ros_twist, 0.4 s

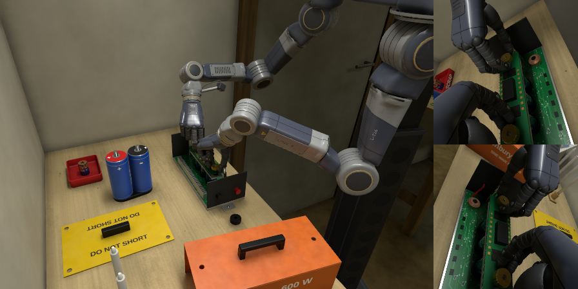R 480 -134 95, 0 -1 -100, 7 100 -1, 26, tips 15 26 125, 24 67 125, 6 67 125, -10 41 60, -22 40 55. L 438 5 96, -1 0 -100, -59 81 1, 27, tips 15 -26 125, 24 -68 126, 6 -68 125, -10 -40 62, -22 -40 56. Base. Camera 566 731 611, -15 -84 -51, -99 16 3

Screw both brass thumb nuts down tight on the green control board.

right_twist: {linear: {x: 0.000, y: 0.001, z: 0.002}, angular: {x: 0.00, y: 0.00, z: 1.87}}
right_gripper: {position: 0.026}
right_thumb: {thumb_x: 0.000, thumb_y: 0.000, thumb_z: 0.000}
right_index: {index_x: 0.000, index_y: 0.000, index_z: 0.000}
right_middle: {middle_x: 0.000, middle_y: 0.000, middle_z: 0.000}
right_ring: {ring_x: 0.000, ring_y: 0.000, ring_z: 0.007}
right_little: {little_x: 0.001, little_y: -0.002, little_z: 0.006}
left_twist: {linear: {x: 0.001, y: 0.002, z: 0.000}, angular: {x: 0.01, y: 0.00, z: 1.85}}
left_gripper: {position: 0.027}
left_thumb: {thumb_x: 0.000, thumb_y: 0.000, thumb_z: 0.000}
left_index: {index_x: 0.000, index_y: 0.000, index_z: 0.000}
left_middle: {middle_x: 0.000, middle_y: 0.000, middle_z: 0.000}
left_ring: {ring_x: 0.000, ring_y: 0.000, ring_z: 0.006}
left_little: {little_x: 0.000, little_y: 0.000, little_z: 0.003}
cmd_vel: {linear: {x: 0.000, y: 0.000}, angular: {z: 0.000}}
